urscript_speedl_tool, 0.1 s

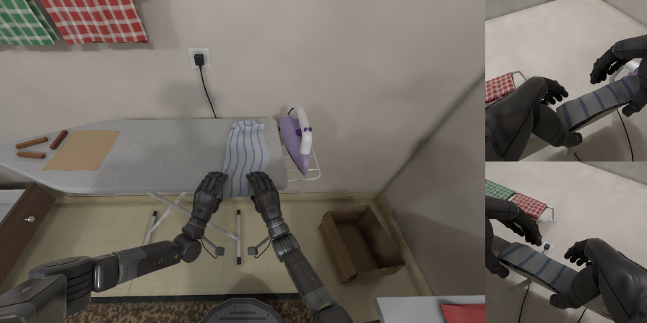R 29 609 421, -42 21 89, -9 -98 19, 72, tips 15 3 125, 21 90 125, 4 90 125, -12 91 122, -28 91 108. L -67 610 421, 42 21 88, -9 98 -19, 71, tips 15 -4 125, 21 -90 126, 4 -90 125, -13 -91 122, -28 -92 108. Base. Head 0 49. Camera 1480, 0 75 66, 100 0 0

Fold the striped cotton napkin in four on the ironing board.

speedl(in_tool([0.004, 0.022, -0.002, 0.00, 0.00, 0.00]), a=5) # right
rq_move(64) # right
set_thumb([0.000, 0.000, 0.000]) # right
set_index([0.000, 0.000, 0.000]) # right
set_middle([0.000, 0.000, 0.000]) # right
set_ring([0.000, 0.000, 0.000]) # right
set_little([0.000, 0.000, 0.000]) # right
speedl(in_tool([-0.004, -0.028, -0.008, 0.00, 0.00, 0.00]), a=5) # left
rq_move(66) # left
set_thumb([0.000, 0.000, 0.000]) # left
set_index([0.000, 0.000, 0.000]) # left
set_middle([0.000, 0.000, 0.000]) # left
set_ring([0.000, 0.000, 0.000]) # left
set_little([0.000, 0.000, 0.000]) # left
set_base([0.000, 0.000, 0.00])
set_head([0.00, 0.00])
